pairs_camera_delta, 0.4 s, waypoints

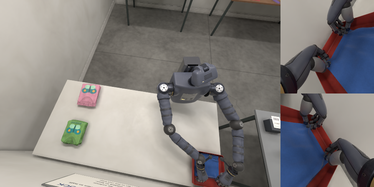R 498 690 1079, -4 60 80, 36 75 -55, 0, tips 16 44 122, 22 56 125, 4 55 124, -13 52 122, -28 54 109. L 641 713 1070, -4 60 80, 66 -59 48, 0, tips 17 -44 121, 21 -58 125, 4 -58 124, -12 -55 122, -28 -56 109. Base. Camera 1298, 1 -42 -91

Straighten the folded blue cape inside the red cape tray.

R: position x=-3 y=+13 z=-4 rotation rx=-1.5 ry=-0.2 rz=+0.1 grip=+1 thumb thumb_x=+0 thumb_y=+7 thumb_z=-2 index index_x=-1 index_y=-8 index_z=-3 middle middle_x=+0 middle_y=+0 middle_z=+0 ring ring_x=+0 ring_y=+0 ring_z=+0 little little_x=+0 little_y=+0 little_z=+0 | L: position x=-3 y=+14 z=-4 rotation rx=-1.3 ry=-0.2 rz=+0.2 grip=+1 thumb thumb_x=+0 thumb_y=-4 thumb_z=-1 index index_x=+0 index_y=+6 index_z=-2 middle middle_x=+0 middle_y=+1 middle_z=-1 ring ring_x=+0 ring_y=+0 ring_z=+0 | base forward=+0 left=+0 turn_left=+0.0
